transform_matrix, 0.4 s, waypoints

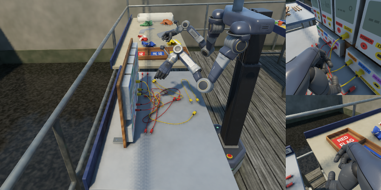R 457 -466 244, 49 38 -79, 64 -77 3, 14, tips 17 27 106, 17 68 108, 6 43 74, -10 41 66, -21 39 60. L 549 136 180, 55 -12 -83, -28 -96 -4, 12, tips 17 -28 106, 17 -66 108, 6 -43 74, -10 -40 66, -21 -39 60. Base. Camera 562 1380 809, 5 -85 -53, -100 -4 -3
right matrix: 0.590 0.643 0.489 0.457 0.522 -0.765 0.377 -0.466 0.616 0.033 -0.787 0.244; gripper: 0.014; thumb: 0.017 0.027 0.106; index: 0.017 0.068 0.108; middle: 0.006 0.043 0.074; ring: -0.010 0.041 0.066; little: -0.021 0.039 0.060
left matrix: 0.790 -0.281 0.545 0.549 -0.255 -0.959 -0.124 0.136 0.558 -0.041 -0.829 0.180; gripper: 0.012; thumb: 0.017 -0.028 0.106; index: 0.017 -0.066 0.108; middle: 0.006 -0.043 0.074; ring: -0.010 -0.040 0.066; little: -0.021 -0.039 0.060
base: 0.000 0.000 0.000

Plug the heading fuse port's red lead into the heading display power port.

right matrix: 0.589 0.643 0.489 0.457 0.523 -0.765 0.377 -0.466 0.616 0.034 -0.787 0.244; gripper: 0.013; middle: 0.006 0.043 0.075
left matrix: 0.835 -0.075 0.545 0.567 -0.084 -0.996 -0.009 0.095 0.544 -0.038 -0.838 0.093; thumb: 0.017 -0.028 0.107; ring: -0.010 -0.040 0.067
